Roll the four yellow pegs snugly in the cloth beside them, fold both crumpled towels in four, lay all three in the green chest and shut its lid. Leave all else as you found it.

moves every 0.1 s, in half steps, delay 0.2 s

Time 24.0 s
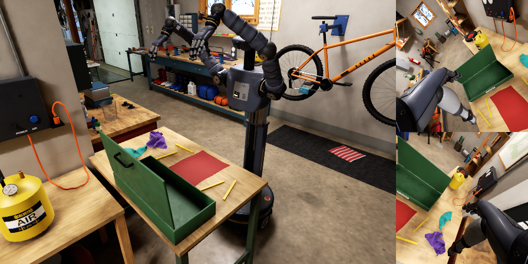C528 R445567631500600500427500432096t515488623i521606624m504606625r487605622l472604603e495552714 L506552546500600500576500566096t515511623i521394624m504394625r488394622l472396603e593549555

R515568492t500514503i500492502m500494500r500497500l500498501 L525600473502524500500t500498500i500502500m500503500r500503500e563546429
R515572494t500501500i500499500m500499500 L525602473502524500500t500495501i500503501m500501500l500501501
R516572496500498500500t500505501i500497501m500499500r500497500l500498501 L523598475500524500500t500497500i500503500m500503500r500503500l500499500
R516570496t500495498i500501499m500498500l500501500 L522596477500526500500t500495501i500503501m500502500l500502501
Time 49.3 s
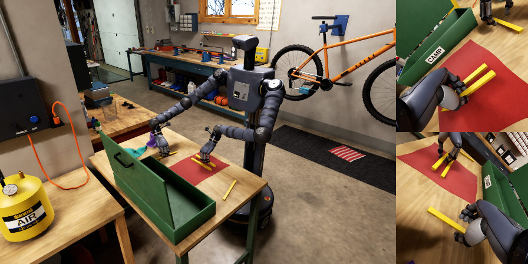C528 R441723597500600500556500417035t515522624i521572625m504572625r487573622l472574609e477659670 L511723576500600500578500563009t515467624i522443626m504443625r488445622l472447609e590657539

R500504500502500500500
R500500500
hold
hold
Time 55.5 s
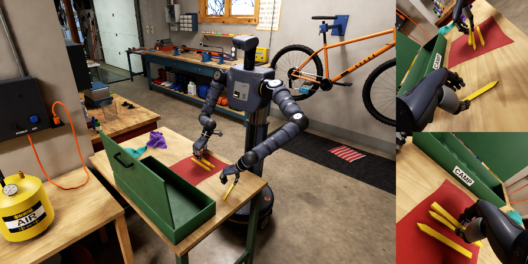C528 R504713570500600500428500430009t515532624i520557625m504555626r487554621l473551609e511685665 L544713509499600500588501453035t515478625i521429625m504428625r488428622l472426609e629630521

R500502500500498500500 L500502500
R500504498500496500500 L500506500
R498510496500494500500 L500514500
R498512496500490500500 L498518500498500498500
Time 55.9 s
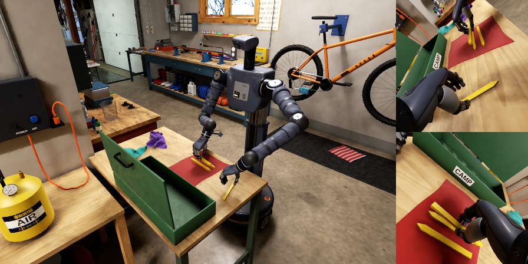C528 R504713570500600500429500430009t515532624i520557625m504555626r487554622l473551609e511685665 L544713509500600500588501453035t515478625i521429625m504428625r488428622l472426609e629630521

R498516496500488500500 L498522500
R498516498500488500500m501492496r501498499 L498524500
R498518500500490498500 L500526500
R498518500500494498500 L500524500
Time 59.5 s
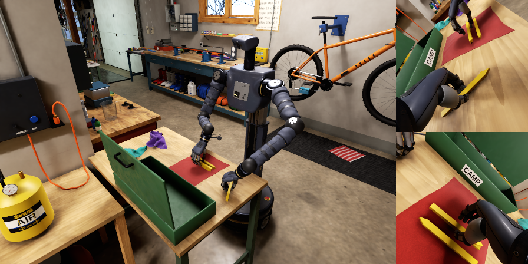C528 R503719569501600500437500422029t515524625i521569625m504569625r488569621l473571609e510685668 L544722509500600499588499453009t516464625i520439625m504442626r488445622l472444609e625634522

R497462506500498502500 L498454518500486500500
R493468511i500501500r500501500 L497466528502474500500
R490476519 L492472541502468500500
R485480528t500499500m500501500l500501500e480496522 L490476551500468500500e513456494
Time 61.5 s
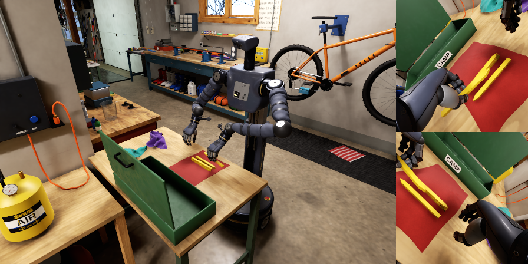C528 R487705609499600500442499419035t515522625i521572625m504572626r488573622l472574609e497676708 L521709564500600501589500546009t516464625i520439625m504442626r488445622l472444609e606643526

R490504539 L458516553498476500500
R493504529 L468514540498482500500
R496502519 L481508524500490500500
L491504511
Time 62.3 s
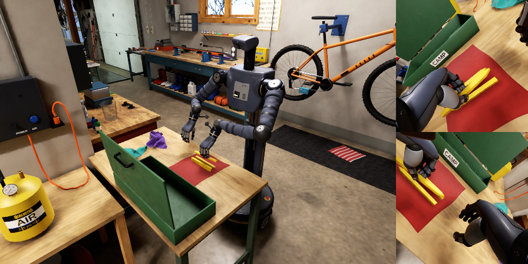C528 R485706618499600500443499418036t515521625i521573625m504572626r488573622l472575609e496670718 L511712576500600501578499563009t516464625i520439625m504442626r488445622l472444609e589653537

hold
R500500500 L500504500500504500500
L502508500500510500500
L502518500500518500500
L502526500498522500500
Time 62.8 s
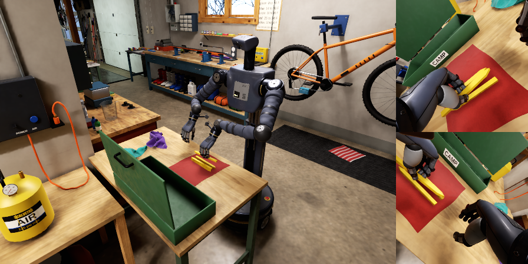C528 R485706618499600500443499418036t515521625i521573625m504572626r488573622l472575609e496670718 L511713577500600500580499560009t516464625i520439625m504442626r488445622l472444609e590652536

L502528500498516502500t497486495e510498495
L502528500500508502500
L500520500
L500514500
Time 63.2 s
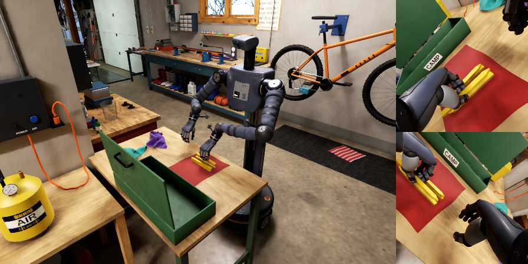C528 R485706618499600500443499418036t515521625i521573625m504572626r488573622l472575609e496670718 L511718577500600500586501550009t515464625i520439625m504442626r488445622l472444609e592653535

L500506500
hold
hold
Lt499489496i500506498m500504498r500502499
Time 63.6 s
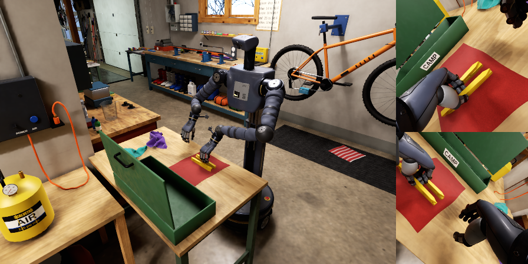C528 R485706618499600500443499418036t515521625i521573625m504572626r488573622l472575609e496670718 L511721577500600500587500550009t515465625i520439625m504442626r488445622l472444609e592653536

Lt499496499i500502499m500501499r500501500
Lt500501500i500499500m500499500r500499500l500499500
Lt500502500i500498500m500498500r500497500l500497500
Lt500503500i500497500m500497500r500496500l500496500
Lt500504500i500496500m500496500r500495500l500495500
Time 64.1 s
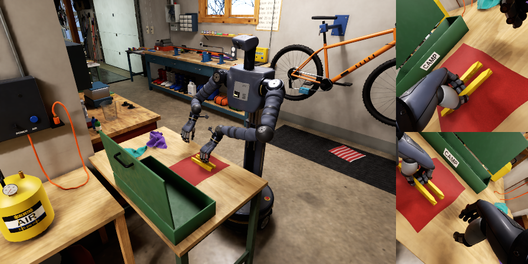C528 R485706618499600500443499418036t515521625i521573625m504572626r488573622l472575609e496670718 L511721577500600500587500550013t516467625i520438625m504440626r488443622l472443609e592653536

Lt500505500i500496500m500495500r500492500l500493500
Li500499500l500492500
hold
hold
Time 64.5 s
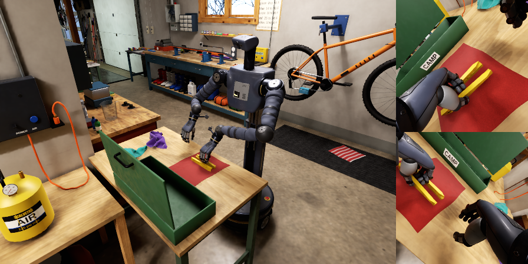C528 R485706618499600500443499418036t515521625i521573625m504572626r488573622l472575609e496670718 L511721577500600500587500550021t515471625i521434625m504436625r487437622l472437609e592653536

hold
hold
L500490500
L500480500
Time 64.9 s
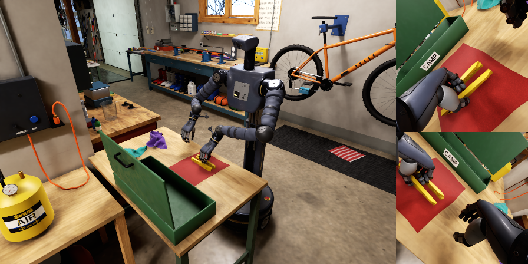C528 R485706618499600500443499418036t515521625i521573625m504572626r488573622l472575609e496670718 L511721576500600500587500550023t515472625i520435625m504435625r487434622l472432609e592653536

L500476500
L500480500
L500486498
hold
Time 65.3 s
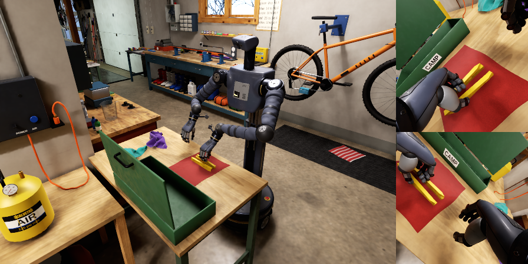C528 R485706618499600500443499418036t515521625i521573625m504572626r488573622l472575609e496670718 L511717577500600500587500550023t515472625i520435625m504435625r487434622l472432609e592652535

hold
hold
L500500500500498500500t500502500i501498501m500498500r500498500l500498500
L498500498500494500500t500503500i501497501m500496500r500496500l500496500
L494500497500490500500t500508500i500492500m500491500r500491500l500491500
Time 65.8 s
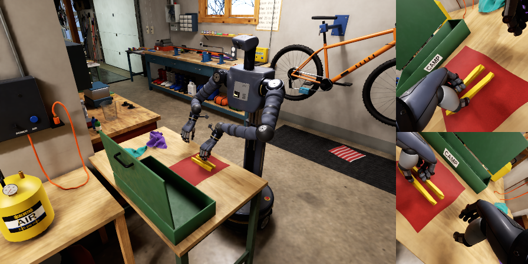C528 R485706618499600500443499418036t515521625i521573625m504572626r488573622l472575609e496670718 L511716576500600500586500551023t515472625i521434625m504434625r487434622l472432609e592652535

L491500493500486500500t500502500i500498500m500498500r500498500l500497500
L489502491500484498500t500509500i500491500m500492500r500492500l501492500
L487502491500482498500t500502500i500498500m500498500r500498500l501498500
L487500493500482500500t500510500i500490500m500490500r500490500l501493500e483502510
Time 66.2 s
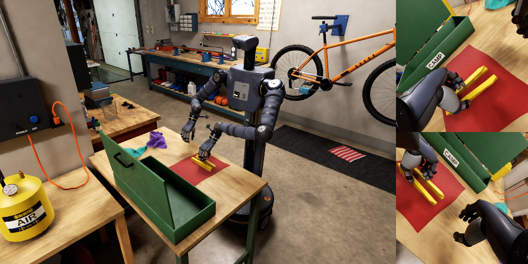C528 R485706618499600500443499418036t515521625i521573625m504572626r488573622l472575609e496670718 L510716575500600500581500559035t515478625i521428626m504428626r487427622l472425609e590653537

L491500495500484500500t500502500i500499500m500499500r500499500l500498500
L493500495500490500500t500509500i500491500m500491500r500491500l500491500
L496500496500494500500t500514500i500487500m500487500r500487500l500488498
Ll500489498
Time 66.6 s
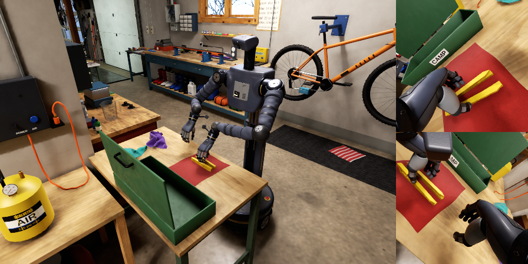C528 R484706618499600500443499418036t515521625i521573625m504572626r488573622l472575609e496670718 L507716573500600500574500568054t515487625i521419626m504419626r487418622l473415610e587654538

Lt500508499i500493499
hold
Ll500499500
hold
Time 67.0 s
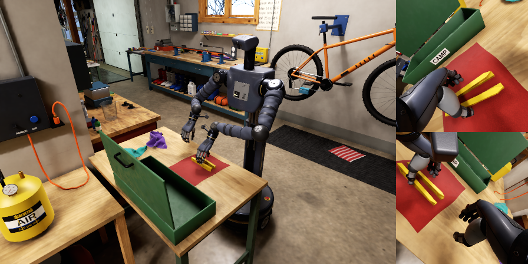C528 R485706618499600500443499418036t515521625i521573625m504572626r488573622l472575609e496670718 L507716573500600500573500568074t515498624i521409625m504409626r487408622l472407608e587654539

hold
hold
L500504500l500501500
L500508500t500498500i500501500r500502500l500502501
L500516500t500493501i500504501m500501500
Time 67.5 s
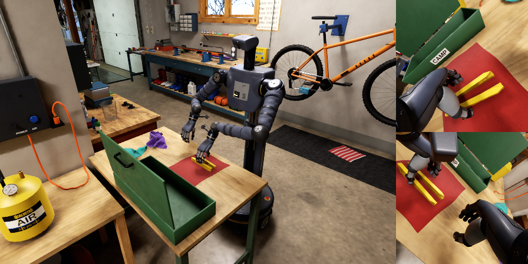C528 R485706618499600500443499418036t515521625i521573625m504572626r488573622l472575609e496670718 L507717573500600500573500568074t515498624i521409625m504408626r487408622l473407608e587654539

L500522500t500496500i500504500m500503499r500502500l500503501
L500524500t500497500i500502500m500501499r500503500
L500522498t500493500i500504500m500502500r500503500
L500518498t500499500i500501500l500501500
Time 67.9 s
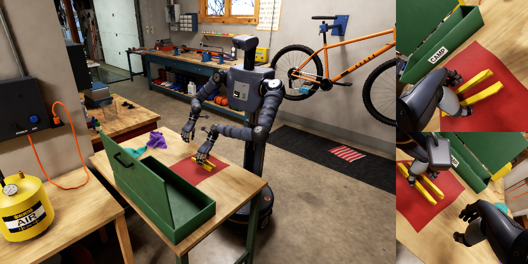C528 R485706618499600500443499418036t515521625i521573625m504572626r488573622l472575609e496670718 L507721573500600500573500568067t515493624i521412625m504410625r487411622l472410609e587656540

L500510500t500501500m500503500
L500504500500498502500
hold
hold
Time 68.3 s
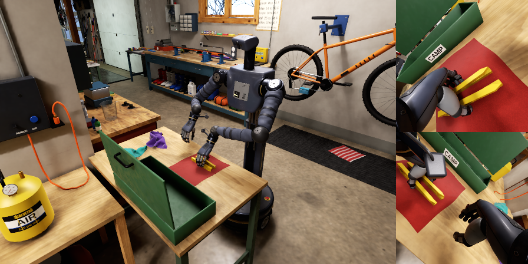C528 R484706618499600500443499418036t515521625i521573625m504572626r488573622l472575609e496670718 L507723573500600500573500569064t515492624i521414625m504413625r487413622l472411609e587657541

hold
Lt500498500i500501500r500502500l500502500
Lt500493500i500504500m500502500
Lt500498500i500501500m500501500
Lt500494500i500504500m500503500
Lt500499500i500501500m500500501r500503500l500502500
Lt500495500i500503500m500501500
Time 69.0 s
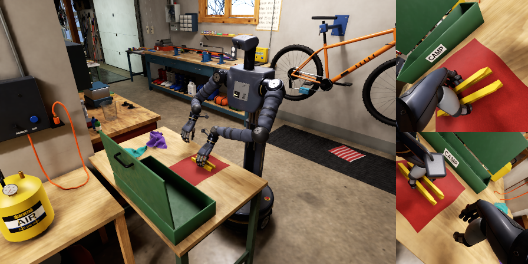C528 R485706618499600500443499418036t515521625i521573625m504572626r488573622l472575609e496670718 L507723573500600500573500569058t515488624i521416625m504415625r487414622l472413609e588657541

Lt499500500i500502500m500503500l500503500
Lt500498500m500501500r500503500
Lt500494499i500504500m500502500
Lt500501500i500501500m500503500
